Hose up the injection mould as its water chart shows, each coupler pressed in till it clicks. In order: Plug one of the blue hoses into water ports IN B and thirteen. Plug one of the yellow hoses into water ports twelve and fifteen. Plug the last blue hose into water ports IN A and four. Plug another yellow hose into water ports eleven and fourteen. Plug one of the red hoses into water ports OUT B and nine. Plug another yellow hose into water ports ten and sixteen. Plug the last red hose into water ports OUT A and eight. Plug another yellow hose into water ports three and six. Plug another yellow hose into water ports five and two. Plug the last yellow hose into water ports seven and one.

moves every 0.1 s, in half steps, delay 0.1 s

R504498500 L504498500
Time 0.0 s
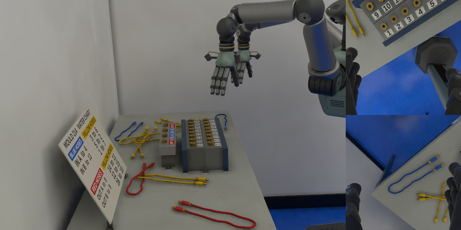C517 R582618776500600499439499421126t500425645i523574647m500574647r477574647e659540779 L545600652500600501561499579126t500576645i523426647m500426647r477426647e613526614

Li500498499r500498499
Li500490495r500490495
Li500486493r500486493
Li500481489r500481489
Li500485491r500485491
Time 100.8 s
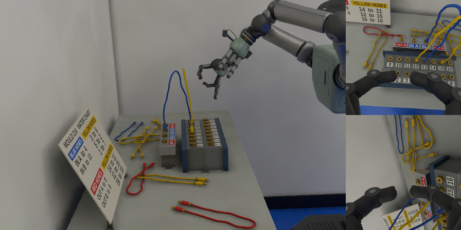C517 R525613746419559502557578475017t500482629i523602629m500516630r477603629e610559811 L538582659430571501501500600017t500518629i523399631m500484631r477398629e635540601

R502472544450538500500e525490527
R504472542450538500500e521500527
R504474544452538498500
R502472544452540500500
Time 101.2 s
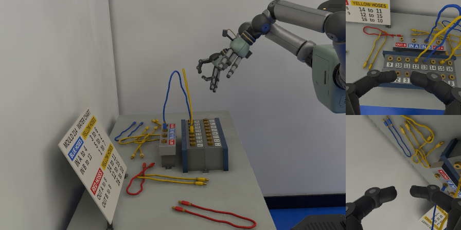C517 R525607756421561503544560433017t500482629i523602629m500516630r477603629e616558818 L538582659429571501501500600017t500518629i523399631m500484631r477398629e635540601

R502474544452540500500e523492519
R502474544452540500500e527488519
R504472544452540500500
R504474542452540500500
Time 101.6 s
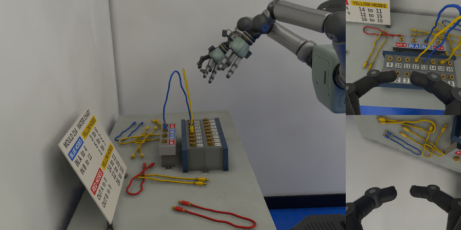C517 R525602766422563504519529406017t500482629i523602629m500516630r477603629e621557823 L538582659430571501501500600017t500518629i523399631m500484631r477398629e635540601

R502474544452540500500e521492513
R502474544452542500500e522488511
R504470544454542500500e516496511
R504474542454542500500
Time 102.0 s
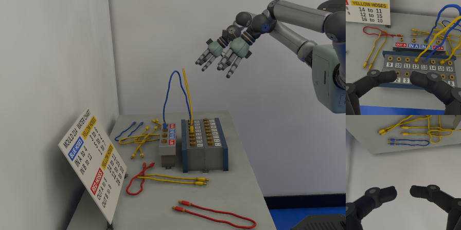C517 R524596775424565504489493401017t500482629i523602629m500516630r477603629e626557827 L538582659430571501501500600017t500518629i523399631m500484631r477398629e635540601

R502472544454544500500e514496509
R502474544454544500500e518490507
R504472544454542502500e516494507
R504474542456542502500e514494505
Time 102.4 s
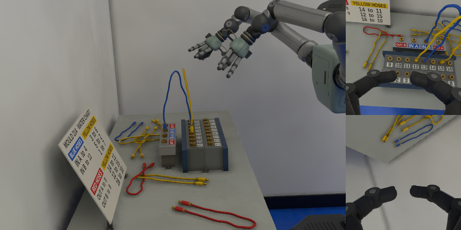C517 R524591785426568505459461418017t500482629i523602629m500516630r477603629e629556830 L538582659430571501501500600017t500518629i523399631m500484631r477398629e635540601

R502472542456544502500e514488501
R502472542456544500500e510490502
R504474538458540500500e512488500
R503478534464536501500e516480495
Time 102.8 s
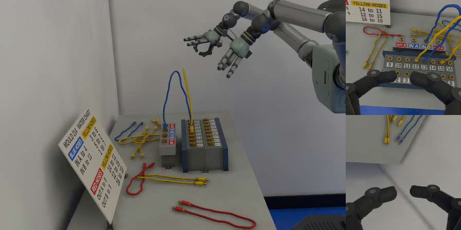C517 R524585794428569505437438452017t500482629i523602629m500516630r477603629e633554831 L538582659429571501501500600017t500518629i523399631m500484631r477398629e635540601

R503482528474528501500e514480493
R503486518482520501500e506488496
R502492508490510500500
hold
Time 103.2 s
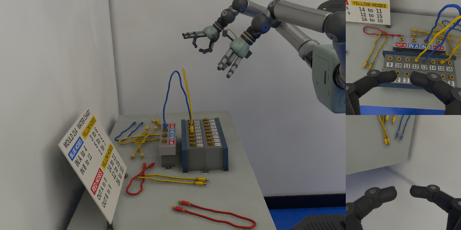C517 R525582800429571505430431481017t500482629i523602629m500516630r477603629e636551831 L538582659429571501501500600017t500518629i523399631m500484631r477398629e635540601

hold
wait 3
L502498498
R502498496 L502498496
hold
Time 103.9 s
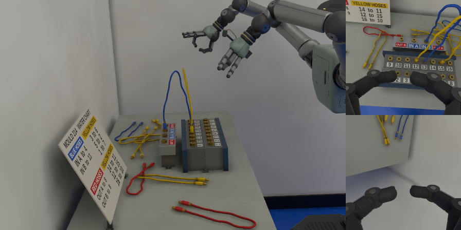C517 R524582800429571505430431483017t500482629i523602629m500516630r477603629e636551831 L538582659430571501501500600017t500518629i523399631m500484631r477398629e634540601

hold
hold
hold
B502500500
B508500500
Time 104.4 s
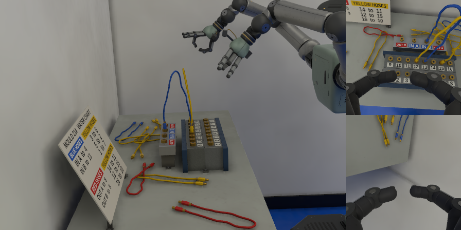C517 R524582800430571505430431483017t500482629i523602629m500516630r477603629e636551831 L538582658430571501501500600017t500518629i523399631m500484631r477398629e635540601

L502500500 B516499500
B524499499
B532499499
B540499499
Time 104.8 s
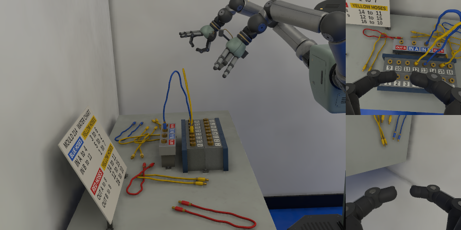C517 R519581800429571505430431483017t500482629i523602629m500516630r477603629e630551831 L532582659429571501501500600017t500518629i523399631m500484631r477398629e628540601

B546498499
B549498499
B553498499
B556498499
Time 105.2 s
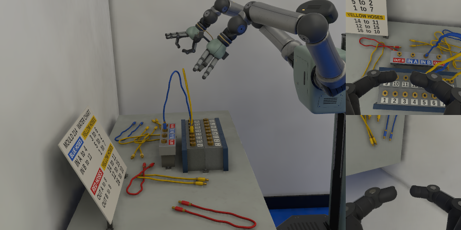C517 R499582802430571505429431484017t500482629i523602629m500516630r477603629e611551832 L512582660430571501501500600017t500518629i523399631m500484631r477398629e609540603

B556498499
B555499499
B555499499
B551498499
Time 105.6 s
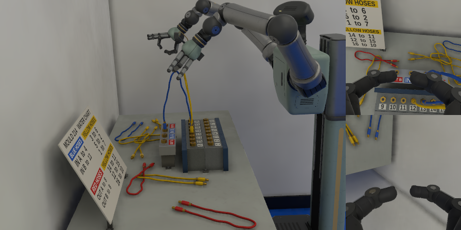C517 R475582804430571506429431484017t500482629i523602629m500516630r477603629e587551834 L488582662430571501502500600017t500518629i523399631m500484631r477398629e584540604

B547498499
B542498499
B536499499
B529499499
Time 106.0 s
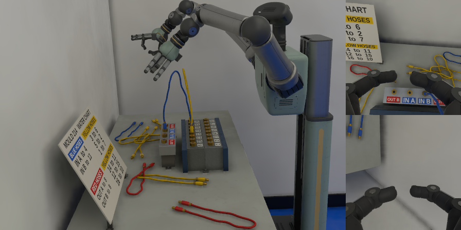C517 R455582806430571506429431484017t500482629i523602629m500516630r477603629e567551835 L467582664430571501502500600017t500518629i523399631m500484631r477398629e563540605

B520499499
B512500500
hold
hold
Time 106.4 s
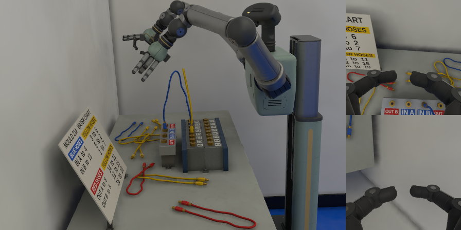C517 R445582806430571506429431484017t500482629i523602629m500516630r477603629e558551836 L457582665430571501502500600017t500518629i523399631m500484631r477398629e554540606

hold
hold
hold
R496520488500500490500 L500500500
